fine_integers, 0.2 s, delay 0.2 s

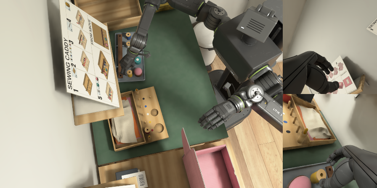R 558 -268 77, 0 0 -100, 96 27 0, 40, tips 12 13 105, 20 65 105, 6 66 105, -8 34 56, -18 32 50. L 491 240 491, 84 4 -54, -54 -3 -84, 26, tips 13 -20 104, 18 -59 105, 4 -59 105, -11 -60 102, -23 -61 92. Base. Camera 776 379 1458, -14 -33 -93, -87 49 -4
55804,-26788,7718,18981,25022,42,4008,1247,1280,10483,2015,6542,10541,561,6555,10519,-836,3373,5556,-1796,3240,4966,49147,24013,49076,-16525,15722,-8583,2616,1280,-2025,10439,1786,-5869,10520,357,-5931,10524,-1067,-5966,10241,-2310,-6075,9210,0,0,0

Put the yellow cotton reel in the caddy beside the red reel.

55678,-27356,3798,18979,25005,1,3993,1259,1220,10482,2012,6547,10539,565,6562,10518,-840,3405,5473,-1775,3243,4976,49155,24019,49068,-16522,15718,-8575,2593,1291,-2003,10442,1783,-5821,10536,355,-5925,10528,-1072,-5905,10166,-2304,-6060,9209,-7,-6,-1
